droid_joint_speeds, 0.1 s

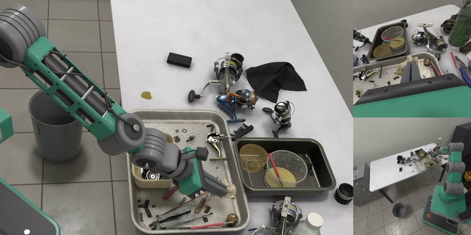R joints 77 43 1 85 -23 5 162, 355 -672 820, 53 -56 -64, -72 -69 0, 2. Torso joints 393. Camera -393 -897 1827, 62 32 -71, 58 -80 14

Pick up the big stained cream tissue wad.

[-0.08, -0.19, -0.01, 0.14, 0.06, 0.04, 0.07, 0.97, -0.001]
